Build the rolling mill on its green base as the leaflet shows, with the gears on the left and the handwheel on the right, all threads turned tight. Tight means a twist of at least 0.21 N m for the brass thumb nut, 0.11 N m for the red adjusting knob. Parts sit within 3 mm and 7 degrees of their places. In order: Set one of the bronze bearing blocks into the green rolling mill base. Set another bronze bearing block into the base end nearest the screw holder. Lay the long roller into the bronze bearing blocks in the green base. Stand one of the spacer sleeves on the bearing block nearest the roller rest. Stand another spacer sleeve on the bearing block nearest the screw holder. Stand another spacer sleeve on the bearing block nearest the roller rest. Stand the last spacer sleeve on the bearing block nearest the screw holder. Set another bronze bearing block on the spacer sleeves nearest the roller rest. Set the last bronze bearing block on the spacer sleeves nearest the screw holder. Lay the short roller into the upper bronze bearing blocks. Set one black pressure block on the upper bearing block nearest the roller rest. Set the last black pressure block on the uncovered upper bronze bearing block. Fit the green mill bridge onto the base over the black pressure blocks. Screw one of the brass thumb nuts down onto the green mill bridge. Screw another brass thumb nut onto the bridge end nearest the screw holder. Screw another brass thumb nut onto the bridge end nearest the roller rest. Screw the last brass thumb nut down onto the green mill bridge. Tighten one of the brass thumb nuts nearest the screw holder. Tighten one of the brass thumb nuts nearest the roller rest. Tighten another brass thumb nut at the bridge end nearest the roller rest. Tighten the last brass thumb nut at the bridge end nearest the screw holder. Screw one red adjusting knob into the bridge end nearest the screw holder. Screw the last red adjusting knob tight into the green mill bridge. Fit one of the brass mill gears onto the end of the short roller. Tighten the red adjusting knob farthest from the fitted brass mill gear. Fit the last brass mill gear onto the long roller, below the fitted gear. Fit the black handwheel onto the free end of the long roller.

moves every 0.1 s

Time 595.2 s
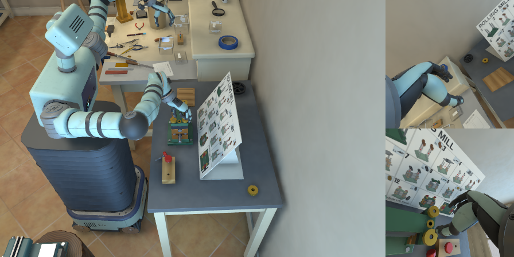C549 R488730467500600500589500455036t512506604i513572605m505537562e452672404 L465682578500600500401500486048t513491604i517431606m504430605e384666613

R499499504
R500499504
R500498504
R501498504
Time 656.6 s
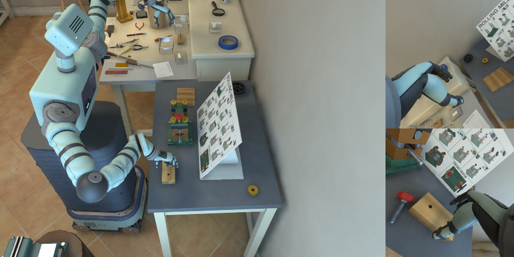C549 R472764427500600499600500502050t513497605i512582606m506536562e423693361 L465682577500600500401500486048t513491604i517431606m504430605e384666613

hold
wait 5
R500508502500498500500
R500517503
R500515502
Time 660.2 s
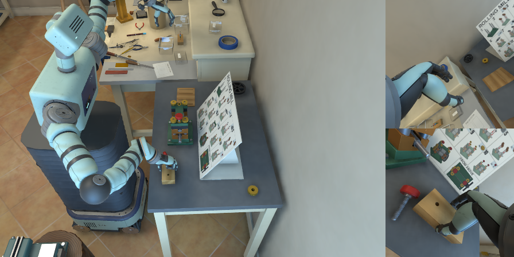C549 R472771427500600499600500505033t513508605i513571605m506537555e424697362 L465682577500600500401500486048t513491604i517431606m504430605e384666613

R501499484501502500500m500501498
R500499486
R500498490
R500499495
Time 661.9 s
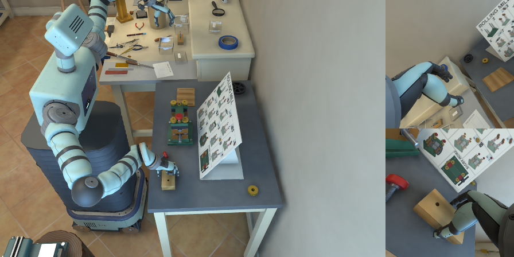C549 R473771421500600500600500503047t513499605i513580605m506537558e419695359 L465682577500600500401500486048t513491604i517431606m504430605e384666613

R499481500499499501500m500499504
R499466502498495503500e500474500
R498458510496483510500m500500502
R498454517494472516500
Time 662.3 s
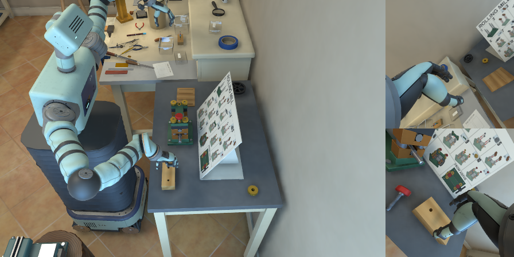C549 R472756424490599494597511521047t513499605i513579605m506536562e420685359 L465682577500600500401500486048t513491604i517431606m504430605e384666613

R497450521498466515500
R496448523504464511500
R496453520507466506500
R496461516509469503500
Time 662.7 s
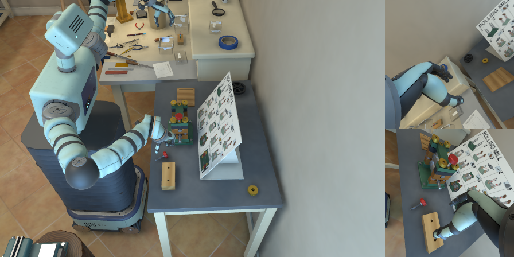C549 R471735433481598490572521567047t513499605i513579605m506537562e421674362 L465682577500600500401500486048t513491604i517431606m504430605e384666613

R496471511508475501500
R498480507505482499500
R499489504503490499500
hold
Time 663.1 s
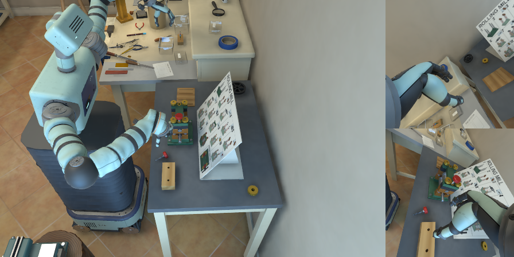C549 R470728436484598493555515582047t513499605i513579605m506537562e421674362 L465682577500600500401500486048t513491604i517431606m504430605e384666613

hold
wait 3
R498499499
hold
R499499499
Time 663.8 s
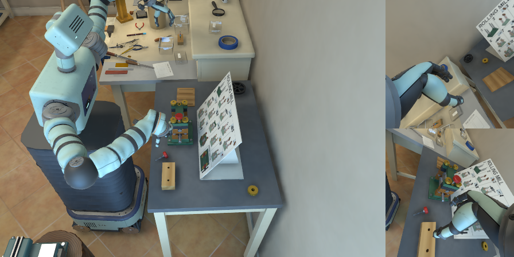C549 R470728435483598493555515582047t513499605i513579605m506537562e420674362 L465682577500600500401500486048t513491604i517431606m504430605e384666613

hold
R499499500
R499500500 L499499500
R499505500500500501500e504511500 L500504500e501502499
R500513500e506524498 L501512499e500507497
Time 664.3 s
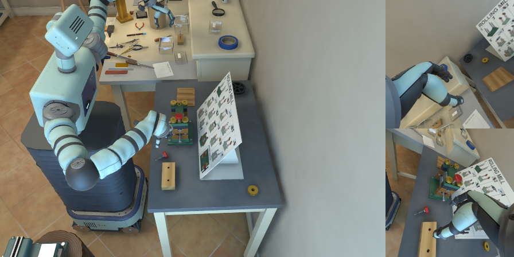C549 R470730435483598493555515582047t513499605i513579605m506537562e421676362 L465683578500600500401500486048t513491604i517431606m504430605e384666613

R501520499e507533497 L501520499500500501500e498512495
R501525499e507537496 L501525499e495514494
R500525500500500500500e507535496 L500525500e492512492
R498521500e506531497 L498521500e491510491
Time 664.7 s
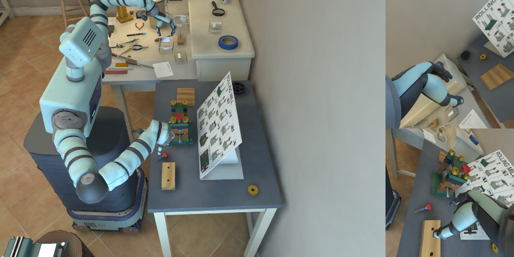C549 R471741435482598493555516582047t513499605i513579605m506537562e424691360 L466695577499600501401499486048t513491604i517431606m504430605e381671610

R497516500e505527497 L497516500e493509490
R498515499e505526497 L497516500e492507487
R498517500e506528497 L498517500e489504483
R499513500e505526497 L498512499e489503480
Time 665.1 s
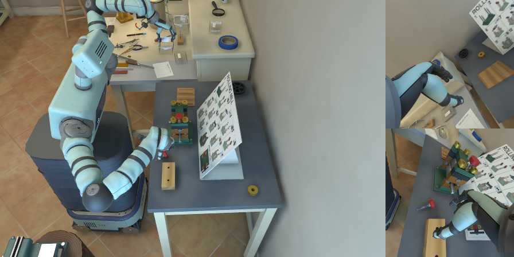C549 R470751435482598493555516582047t513499605i513579605m506537562e426703358 L466704577499600501401499486048t513491604i517431606m504430605e376674604

R498504500500500499500e504519498 L496504500500500499500e489501480
Re502509499 L496498500e492497487
R497496500 L496496500
R498498500
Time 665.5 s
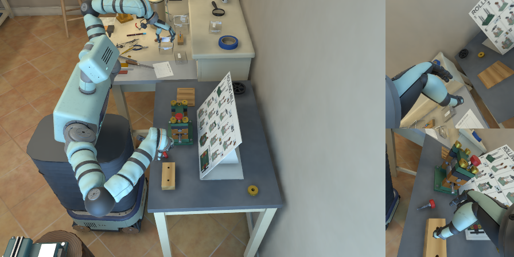C549 R470750435483598493555515582047t513499605i513579605m506537562e426707357 L465704577500600501401500486048t513491604i517431606m504430605e372674597

hold
hold
R498503505498488502500t500505500i500496500
R495506510495476503500t500509500
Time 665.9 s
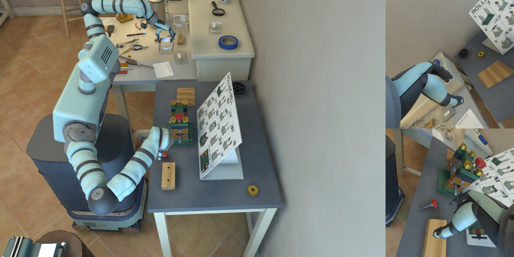C549 R469752437483598488543518588043t513501605i513577605m506537562e428709358 L465704577500600501401500486048t513491604i517431606m504430605e372674597

R490511515494468504500t500504500i500496500
R487515519495464504500t500503500i500496500
R490516521497464505500t500503500i500496500
R496516521497467506500i500496500
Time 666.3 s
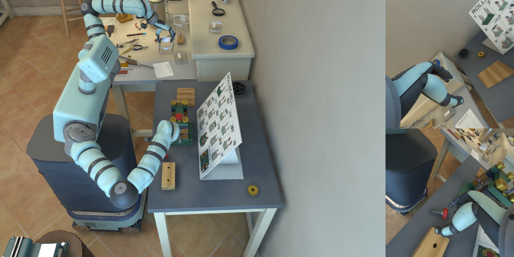C549 R466758444486596474498525597036t513506605i513573605m506537562e442715368 L465704577500600501401500486048t513491604i517431606m504430605e372674597

R502515518496472504500t500499500i500499500
R505513514496479503500t500505500i500493500m500500499
R504510508497488501500t500499500i500499500m499500500
R502508503499495500500t500506500i500493500m500500499
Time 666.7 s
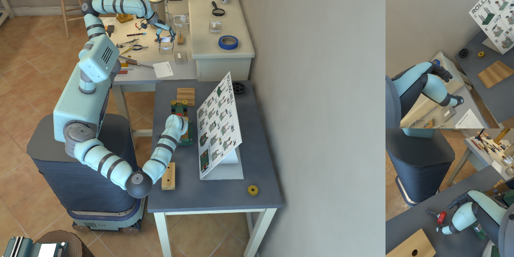C549 R468764450491593465464530589032t513508605i513568606m505537562e452720379 L465704577500600501401500486048t513491604i517431606m504430605e372674597

Rt500499500i500503500m500500501
Ri500503500
R499499499
hold
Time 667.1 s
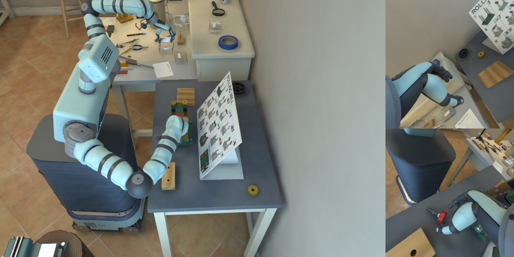C549 R468765450491593465464530588033t513508605i513570606m505537563e453721380 L465704577500600501401500486048t513491604i517431606m504430605e372674597

R499501499
R500510499499503501500
R500518498498505503500
R500516499499504502500
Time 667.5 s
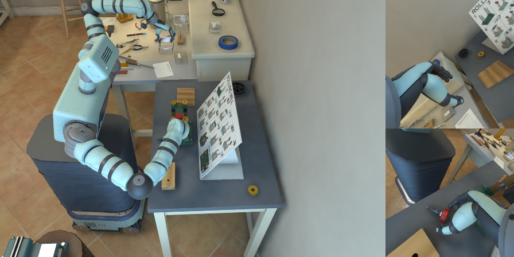C549 R468771449487592464467530589033t513508605i513571606m505537563e452723380 L465704577500600501401500486048t513491604i517431606m504430605e372674597

R500510500
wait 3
R499500499
Rt500502500i500498500
Rt500504500i500495500
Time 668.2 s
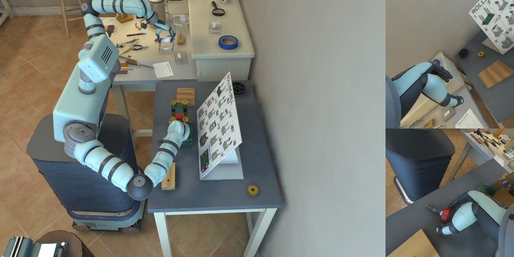C549 R468773450487593464468530590033t513508605i513570605m505537563e452725380 L465704577500600501401500486048t513491604i517431606m504430605e372674597

hold
Rt500504500i500495500
Rt500504500i500495500
Rt500504500i500495500
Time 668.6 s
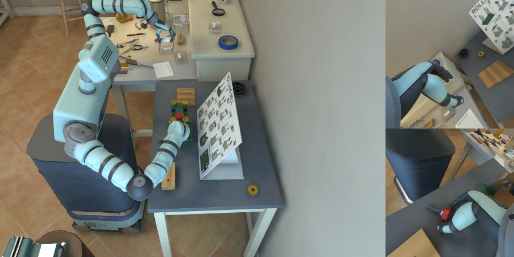C549 R468773450487592464468530590026t513512605i513565605m505537563e452725380 L465704577500600501401500486048t513491604i517431606m504430605e372674597

Rt500504500i500494500
Rt500505500i500494500
Rt500505500i500494500
Rt500504499i500496499m500500499
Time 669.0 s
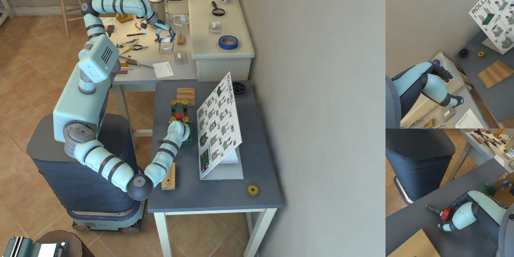C549 R468773450487592464468530590019t513516605i512559606m505537563e452725380 L465704577500600501401500486048t513491604i517431606m504430605e372674597

Rt501511498i502489497m500500498
Rt501518495i502482494m500500497
Rt502520495i503481494
Rt501520495i503481494m500500497
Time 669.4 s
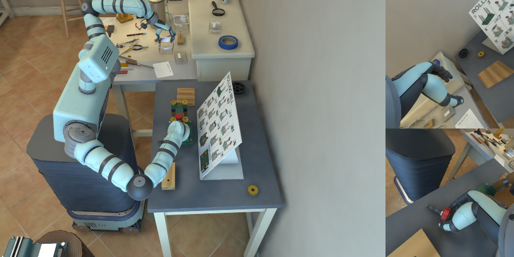C549 R468773450487592464468530590017t513518604i512558605m505537560e452725380 L465704577500600501401500486048t513491604i517431606m504430605e372674597

hold
Rm500500497
hold
hold
Rm500500497
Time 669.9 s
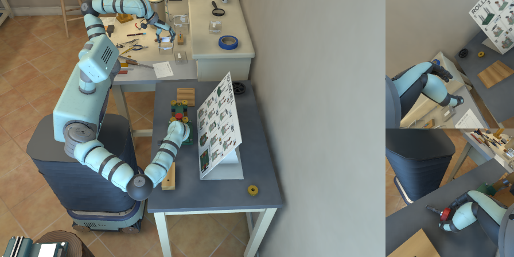C549 R468773450487592464468530590017t512518604i513558605m505537556e452725380 L465704577500600501401500486048t513491604i517431606m504430605e372674597

hold
R499498500
Rt502520495m500501498
R499498499
hold
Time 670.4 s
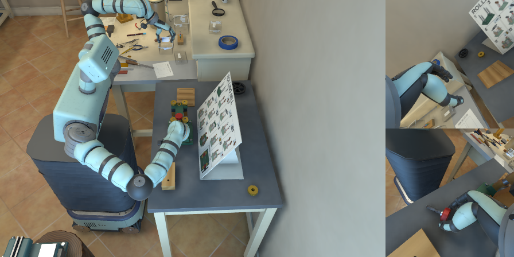C549 R468773449487592464468530590017t512518605i513558605m505538553e452725380 L465704577500600501401500486048t513491604i517431606m504430605e372674597

hold
R499485500
R498471500501500499500
R493459498506498494500
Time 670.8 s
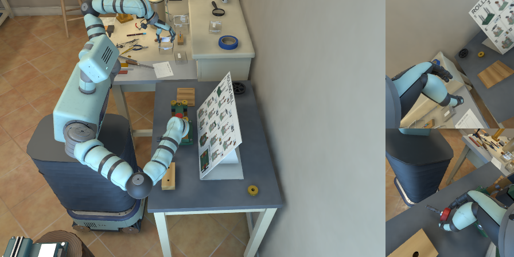C549 R468767450487593465468530590017t512518605i513558605m505538553e452721379 L465704577500600501401500486048t513491604i517431606m504430605e372674597

R486450497513496488500
R482446504520495481500
R482447515525495475500
R491452529523497475500
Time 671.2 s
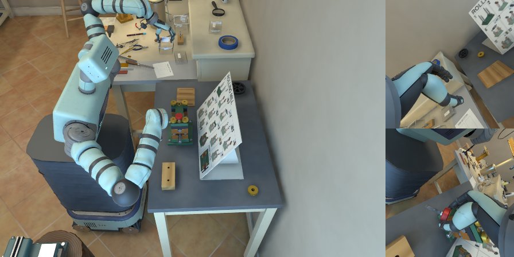C549 R463744453517598492468513594017t512518605i513558605m505538553e443715369 L465704577500600501401500486048t513491604i517431606m504430605e372674597

R501459540518500478500t503519495
R509464546515501479500
R515467548513500479500
R519469548512499478500e528505537
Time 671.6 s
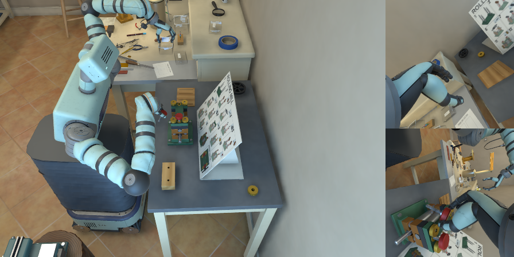C549 R469726476551584516470501595017t514518605i513558605m505538553e451713378 L465705577500600501401500486048t513491604i517431606m504430605e372674597

R522472547511499476500e526510539
R524478544511499475500
R524486539510498476500
R519500529508498481500
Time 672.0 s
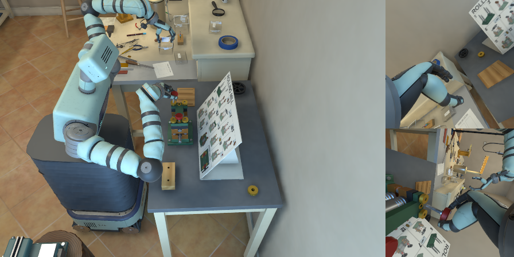C549 R480718494576559528467498594017t514518605i513558605m505538553e460718394 L465705578500600501401500486048t513491604i517431606m504430605e372674597

R514511519506499486500
R507513510503500492500
R501510503501500497500
R499506500
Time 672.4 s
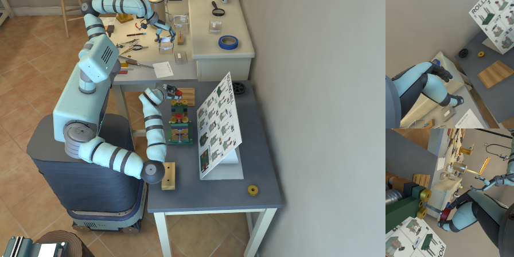C549 R483723499581551530466497594017t514518605i513558605m505538553e461728398 L465704577500600501401500486048t513491604i517431606m504430605e372674597

R499503500
hold
R500500499
hold
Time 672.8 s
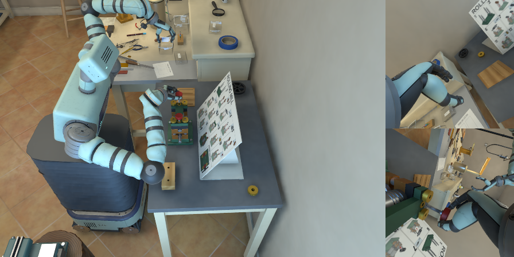C549 R483724499581551530467497594017t514518605i513558605m505538553e461729398 L465704578500600500401500486048t513491604i517431606m504430605e372674597

hold
R498499499
hold
hold
hold
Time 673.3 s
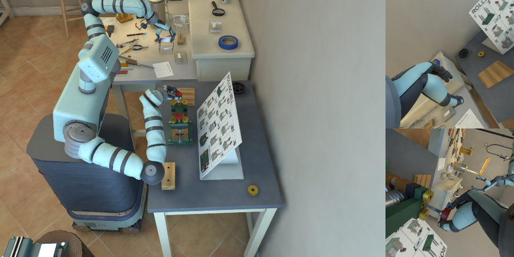C549 R483724499581551530467497594017t514518605i513558605m505538553e461729398 L465704577500600501401500486048t513491604i517431606m504430605e372674597

R498499499499500497500
R498501500498500496500
R498501500498500497500
R498501500
